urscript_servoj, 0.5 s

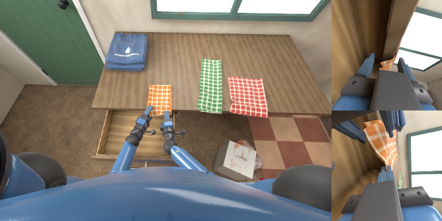R joints -45 -7 79 -91 -36 13, 498 15 805, 97 13 -23, 23 1 97, 4. L joints -4 -10 71 142 -29 -55, 523 115 786, 93 -37 -8, 9 1 100, 67. Torso joints 688. Base. Camera 95 3 1595, 47 2 -88, 4 -100 0
servoj([-0.7855, -0.1166, 1.3816, -1.5962, -0.6337, 0.2283]) # right
rq_move(244) # right
servoj([-0.0782, -0.1688, 1.2436, 2.4819, -0.5048, -0.9602]) # left
rq_move(73) # left
set_torso([0.688])
set_base([0.000, 0.000, 0.0000])

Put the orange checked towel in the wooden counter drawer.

servoj([-0.7855, -0.1165, 1.3812, -1.5980, -0.6339, 0.2297]) # right
rq_move(254) # right
servoj([-0.0971, -0.1776, 1.2676, 2.4992, -0.4827, -0.9696]) # left
rq_move(103) # left
set_base([0.000, 0.000, -0.0001])
